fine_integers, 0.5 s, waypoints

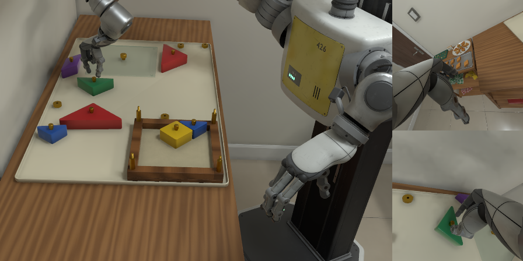R 616 -468 78, 0 0 -100, 46 -89 0, 13, tips 15 30 134, 17 71 135, 7 47 80, -11 43 72. L 472 422 234, 0 0 -100, -100 0 0, 104, tips 9 10 133, 25 -112 135, 6 -113 135, -11 -113 131. Base. Camera 943 894 810, -39 -72 -57, -90 43 6
61582,-46846,7810,-30514,-7365,39,1343,1511,2963,13425,1657,7145,13548,680,4707,8001,-1085,4348,7182,47224,42232,23415,-22202,22203,-40,10370,876,995,13308,2488,-11244,13485,650,-11258,13531,-1132,-11325,13128,0,0,0

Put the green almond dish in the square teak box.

61445,-46829,6453,-30515,-7366,40,1010,1561,3313,13425,1608,6795,13548,696,4691,7965,-1085,4423,7131,47239,42213,23412,-22199,22201,-38,10370,876,995,13308,2488,-11244,13485,650,-11258,13531,-1132,-11325,13128,-7,-5,1
